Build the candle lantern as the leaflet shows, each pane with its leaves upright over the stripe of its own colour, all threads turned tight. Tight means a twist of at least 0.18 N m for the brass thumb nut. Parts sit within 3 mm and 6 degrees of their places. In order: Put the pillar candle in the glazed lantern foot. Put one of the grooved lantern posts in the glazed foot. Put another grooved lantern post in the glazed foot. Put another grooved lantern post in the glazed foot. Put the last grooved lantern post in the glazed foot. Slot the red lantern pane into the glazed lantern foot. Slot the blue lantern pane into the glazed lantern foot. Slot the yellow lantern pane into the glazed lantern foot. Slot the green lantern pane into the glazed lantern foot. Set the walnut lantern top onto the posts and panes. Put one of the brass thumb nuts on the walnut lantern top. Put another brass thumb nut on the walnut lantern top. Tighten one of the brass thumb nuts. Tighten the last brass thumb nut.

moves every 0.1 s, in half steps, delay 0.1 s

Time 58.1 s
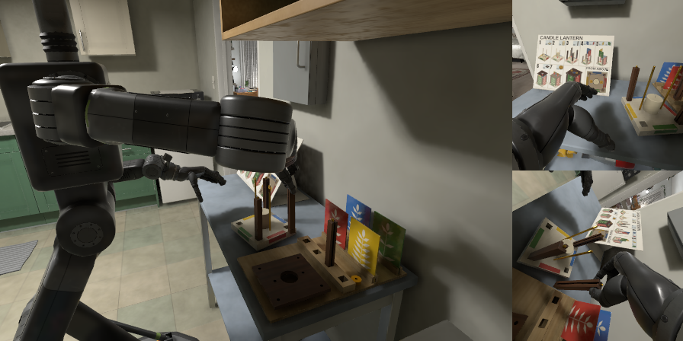C520 R525583446540591510473502596005t515532624i516558626m507545563r490543555l478542551e500518347 L458603493564571472437528428096t515512623i521394624m504394625r487393622l472396602e333582483

R496516555503460501500
R498516533502474499500
R499510514500486500500
R497502504
hold
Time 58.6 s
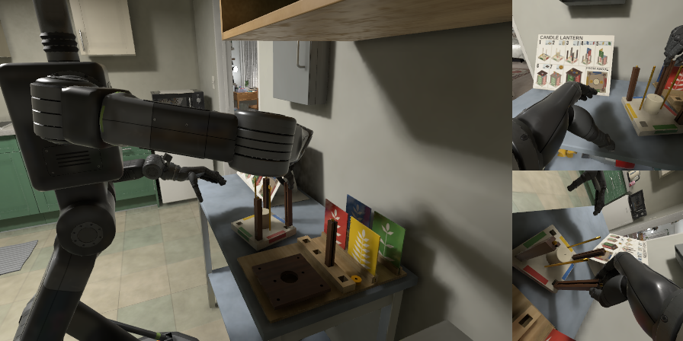C520 R524586460534591525441500581005t515532624i516558626m507545563r490543555l478542551e503524359 L458603493564571472437528428096t515512623i521394624m504394625r487393622l472396602e333582483

hold
hold
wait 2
R502498499
hold
hold
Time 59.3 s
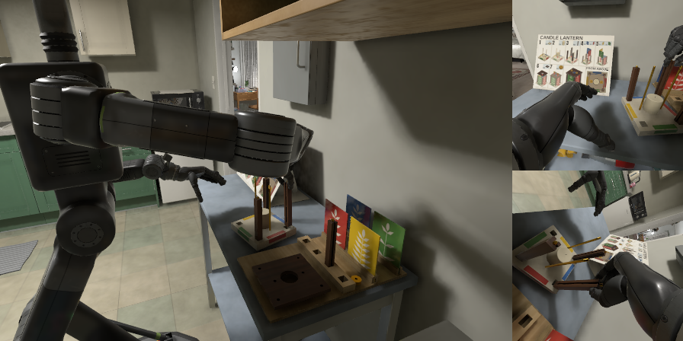C520 R524586461533591525440500580005t515532624i516558626m507545563r490543555l478542551e503524359 L458603493564571472437528428096t515512623i521394624m504394625r487393622l472396602e333582483

hold
R499502498503502501500
R497504499504506503500
R497506499504506503500
R498506501504506503500
R500504500
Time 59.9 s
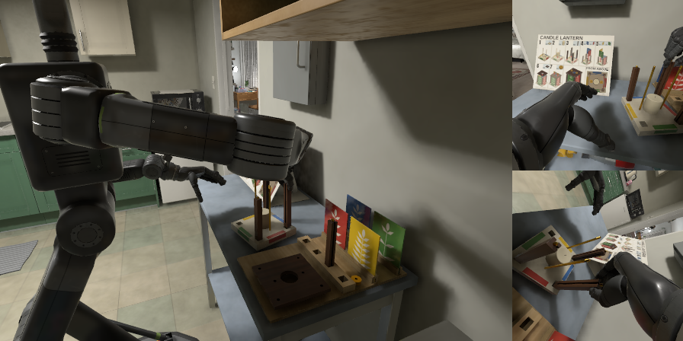C520 R523587460533591526442498582005t515532624i516558626m507545563r490543555l478542551e502525358 L458603493564571472437528428096t515512623i521394624m504394625r487393622l472396602e333582483

Rt505529488
hold
hold
R500500500
R498504501500502500500
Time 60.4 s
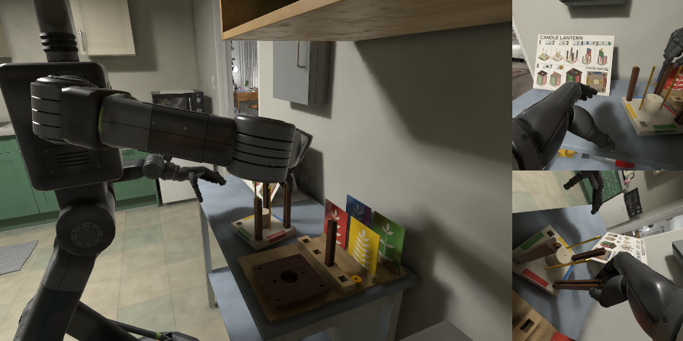C520 R523588460533591526444496583005t515532624i516558626m507545563r490543555l478542551e502526358 L458603493564571472437528428096t515512623i521394624m504394625r487393622l472396602e333582483

R498506501
R498508501e501498506
R500508500
R501508502
R500506500
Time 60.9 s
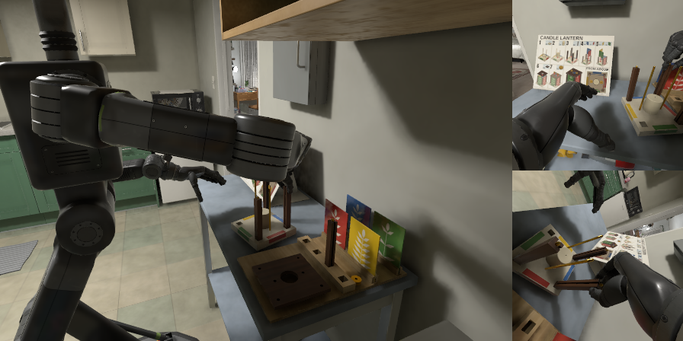C520 R523590460533591526445496583005t515532624i516558626m507545563r490543555l478542551e502526358 L458603493564571472437528428096t515512623i521394624m504394625r487393622l472396602e333581483

hold
hold
hold
R500506500500502500500
R500512500t503522492i504477490
R498510501t501508498i501492497
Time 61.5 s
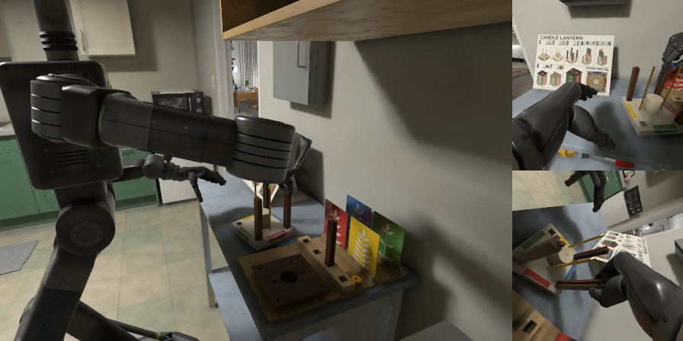C520 R523590461533591526445496583005t515532624i516558626m507545563r490543555l478542551e502526358 L458603493564571472437528428096t515512623i521394624m504394625r487393622l472396602e333581483

Rt500499500i499500500
Rt500499500i499501500
Rt501498500i500502500
Rt501498500i500502500
Rt501495500i500507500m500500502r500499501l500499501
Rt500493500i499509499m500501504r500499502
